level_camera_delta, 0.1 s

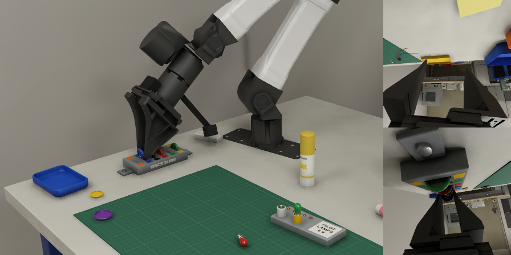R -112 465 1132, -62 65 -44, 58 1 -81, 23. L 408 371 595, -59 75 -29, 28 -15 -95, 75. Camera 1296, -2 35 94, 100 5 0

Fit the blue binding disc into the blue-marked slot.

R498499500500500501509 L500500500
